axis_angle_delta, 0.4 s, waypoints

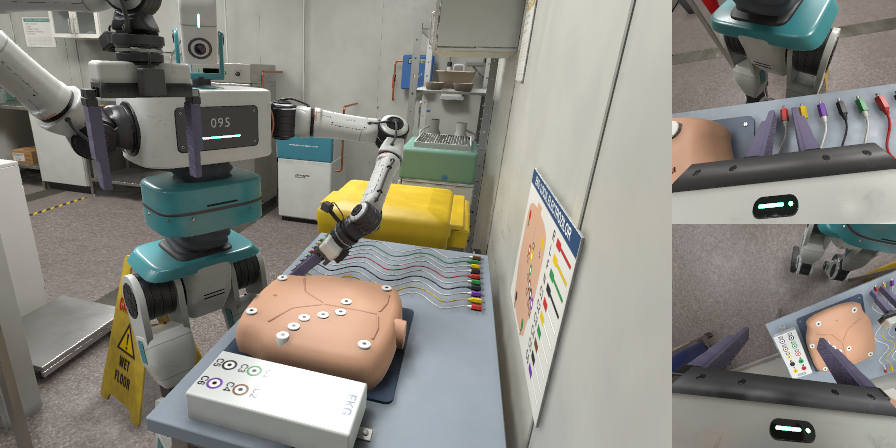R 370 -240 373, 0 0 -100, 0 100 0, 128. L 220 160 17, -61 -37 -71, -52 85 0, 30. Base. Camera 1048 -482 538, -68 65 -34, 68 73 3

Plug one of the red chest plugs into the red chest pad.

right position: 0.0 0.0 0.0
left position: 0.0 0.0 -0.2; rotation: 0.72 -0.59 0.36 0.1; gripper: 0.0
base: 0.0 0.0 0.0
